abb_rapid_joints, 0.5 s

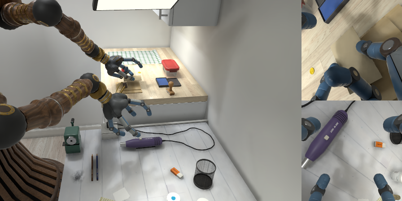R joints 65 82 -108 130 -149 70 -10, 681 -265 939, 66 -1 -75, -2 -100 0, 137, tips 0 -78 179, 79 0 179, 0 78 179, -78 0 179. L joints -57 105 126 129 -12 -56 -23, 715 185 963, 79 0 -61, 0 -100 1, 49, tips 0 24 181, 85 0 179, 1 -45 182, 26 0 113. Torso joints 326. Camera 568 -1139 1582, 18 84 -51, 98 -18 4
T_ROB_R: MoveAbsJ [64.6,81.9,-108.3,130.3,-149.3,70.3,-10.2], vmax, fine, tool0;
T_ROB_R: g_MoveTo 136.6;
T_ROB_R: Set_thumb [0.0,-78.2,178.8];
T_ROB_R: Set_index [78.7,0.0,178.6];
T_ROB_R: Set_middle [0.3,78.0,179.0];
T_ROB_R: Set_ring [-77.8,0.0,178.6];
T_ROB_L: MoveAbsJ [-56.7,105.0,126.3,129.5,-12.1,-55.7,-23.1], vmax, fine, tool0;
T_ROB_L: g_MoveTo 49.0;
T_ROB_L: Set_thumb [0.0,23.9,180.6];
T_ROB_L: Set_index [85.3,0.2,178.9];
T_ROB_L: Set_middle [0.9,-44.6,182.1];
T_ROB_L: Set_ring [26.1,0.0,113.2];
Set_torso [325.8];

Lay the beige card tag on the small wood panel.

T_ROB_R: MoveAbsJ [64.4,81.9,-108.3,130.2,-149.3,70.3,-10.2], vmax, fine, tool0;
T_ROB_R: g_MoveTo 136.7;
T_ROB_R: Set_thumb [0.0,-78.1,178.8];
T_ROB_R: Set_index [78.3,0.0,178.6];
T_ROB_R: Set_middle [0.3,78.3,179.0];
T_ROB_R: Set_ring [-78.1,0.0,178.6];
T_ROB_L: MoveAbsJ [-65.7,102.2,128.2,131.9,-5.4,-53.1,-20.2], vmax, fine, tool0;
T_ROB_L: g_MoveTo 34.5;
T_ROB_L: Set_thumb [0.0,18.1,177.9];
T_ROB_L: Set_index [85.0,0.2,179.0];
T_ROB_L: Set_middle [1.3,-34.2,179.0];
T_ROB_L: Set_ring [26.2,0.0,113.2];
